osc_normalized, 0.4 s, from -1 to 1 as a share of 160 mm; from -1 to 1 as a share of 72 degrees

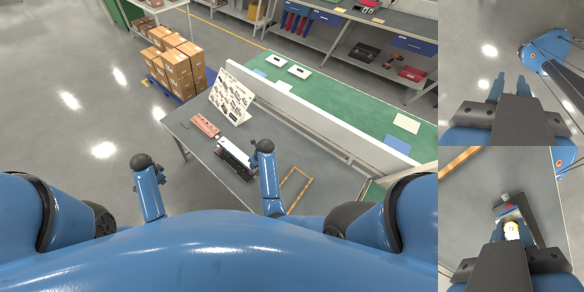R 419 -205 140, 0 0 -100, -47 88 0, 31. L 324 304 179, 0 0 -100, -60 -80 0, 30. Base. Head 0 60. Camera 97 0 928, 50 0 -87, 0 -100 0

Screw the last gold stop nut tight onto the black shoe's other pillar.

[0.002, -0.005, 0.000, 0.000, 0.000, -0.166, 0.98, 0.000, 0.000, 0.000, 0.000, 0.000, 0.000, 0.37, 0.000, 0.000, 0.000, 0.000, 0.000]
